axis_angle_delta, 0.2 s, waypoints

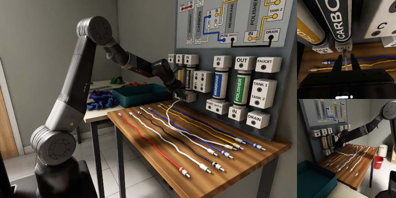R 728 96 907, 64 -1 -77, -1 -100 0, 26. Base. Camera 95 -628 1171, 47 83 -29, 87 -50 -1

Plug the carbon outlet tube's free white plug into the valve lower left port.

position: -1.5 -3.5 2.2; rotation: -0.01 -0.03 -1.00 6.8
base: 0.0 0.0 0.0
